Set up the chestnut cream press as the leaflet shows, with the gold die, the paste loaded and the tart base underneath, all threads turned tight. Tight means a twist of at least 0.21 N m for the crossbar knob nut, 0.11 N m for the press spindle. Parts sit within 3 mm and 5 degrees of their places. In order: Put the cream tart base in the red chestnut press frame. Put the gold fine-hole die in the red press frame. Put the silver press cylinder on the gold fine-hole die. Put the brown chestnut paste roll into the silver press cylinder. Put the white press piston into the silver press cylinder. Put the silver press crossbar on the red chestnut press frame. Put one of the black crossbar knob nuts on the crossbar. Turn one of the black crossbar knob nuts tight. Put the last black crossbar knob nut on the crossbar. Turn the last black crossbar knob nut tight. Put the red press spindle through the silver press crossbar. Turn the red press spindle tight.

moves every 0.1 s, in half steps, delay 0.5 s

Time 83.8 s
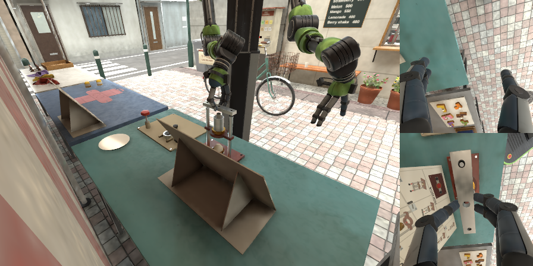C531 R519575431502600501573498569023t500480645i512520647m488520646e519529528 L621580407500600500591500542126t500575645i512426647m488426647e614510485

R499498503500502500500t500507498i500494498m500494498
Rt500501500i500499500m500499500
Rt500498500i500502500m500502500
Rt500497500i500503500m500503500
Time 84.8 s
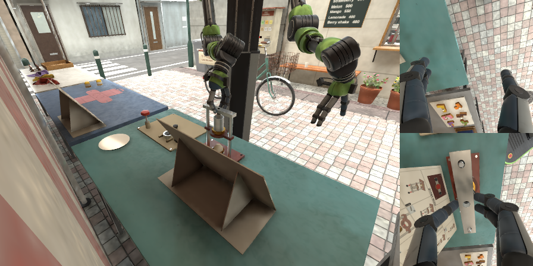C531 R519577431502600501573498568027t500478645i512522647m488522647e519529528 L621580407500600500591500542126t500575645i512426647m488426647e614510485

R423450546503486495500
R395468559501484497500
R378496569501486497500
R372522571500486500500
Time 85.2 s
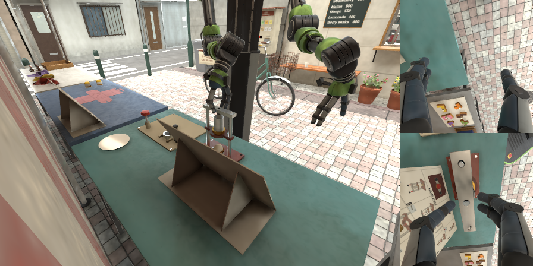C531 R519575431502600501573498568041t500470645i512529647m488528647e519529528 L621580407500600500591500542126t500575645i512426647m488426647e614510485

R375548568500488500500
R383570561499488503500
R394590556499490503500
R402604549497492503500
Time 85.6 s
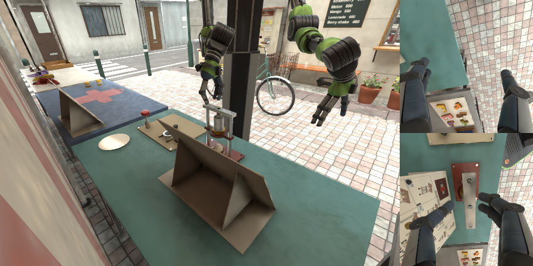C531 R510568436504600502569496573042t500470645i512530647m488529647e515531532 L621580407500600500591500542126t500575645i512426647m488426647e614510485

R413616543497492503500
R422624538497492503500
R435632532497492505500
R445634526497494505500
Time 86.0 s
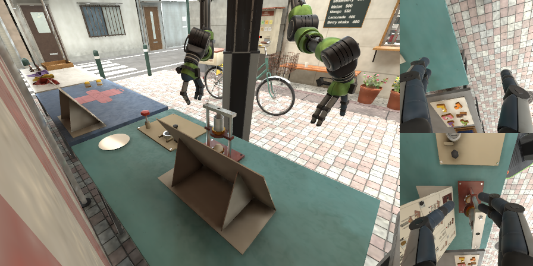C531 R492572445504600503564495577042t500470645i512530647m488529647e509536543 L620580408500600500591500542126t500575645i512426647m488426647e614510485

R460626519497494505500
R471610516497494503500
R484584509
R492560507
